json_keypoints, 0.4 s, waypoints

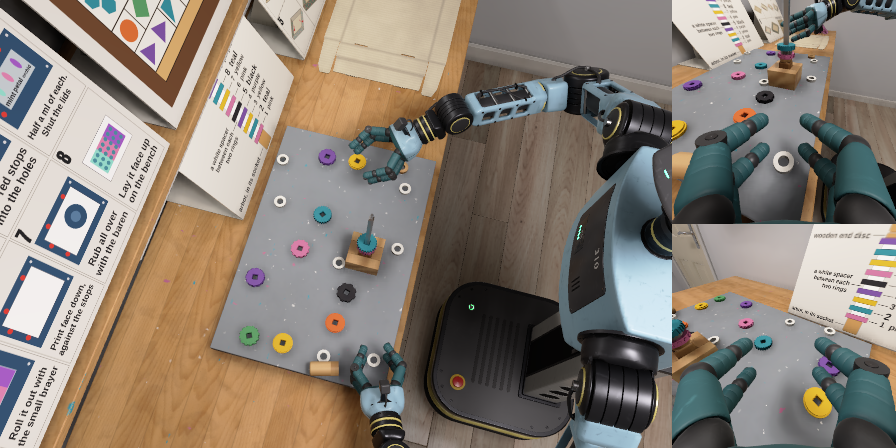R 549 -180 119, 75 55 -37, 59 -80 0, 63, tips 19 -40 131, 19 40 131, -19 40 131, -19 -40 131. L 421 222 79, 32 -87 -37, -94 -34 0, 31, tips 19 24 131, 19 -24 131, -19 -24 131, -19 24 131. Base. Camera 463 433 1264, 9 -37 -93, -97 -26 1
{"right": {"points": [459.3, -245.9, 163.7, 524.1, -146.2, 119.0, 573.7, -213.4, 118.9], "thumb": [18.6, -40.1, 130.9], "index": [18.6, 39.6, 130.9], "middle": [-18.6, 40.3, 131.2], "ring": [-18.6, -39.9, 130.8]}, "left": {"points": [383.5, 326.7, 123.5, 397.2, 213.4, 78.5, 445.6, 230.9, 78.6], "thumb": [18.6, 23.8, 131.2], "index": [18.6, -23.9, 131.2], "middle": [-18.6, -24.1, 130.9], "ring": [-18.6, 24.1, 130.9]}, "base": [0.0, 0.0, 0.000]}

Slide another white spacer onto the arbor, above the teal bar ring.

{"right": {"points": [474.2, -277.6, 125.3, 553.4, -188.8, 80.4, 592.2, -263.2, 80.3], "thumb": [18.6, -40.2, 130.9], "index": [18.6, 40.2, 130.9], "middle": [-18.6, 40.1, 130.9], "ring": [-18.6, -39.3, 130.7]}, "left": {"points": [383.4, 326.9, 123.4, 397.2, 213.6, 78.4, 445.6, 231.1, 78.5], "thumb": [18.6, 23.7, 131.2], "index": [18.6, -23.8, 131.2], "middle": [-18.6, -24.7, 131.4], "ring": [-18.6, 24.4, 131.0]}, "base": [0.0, -0.2, 0.000]}
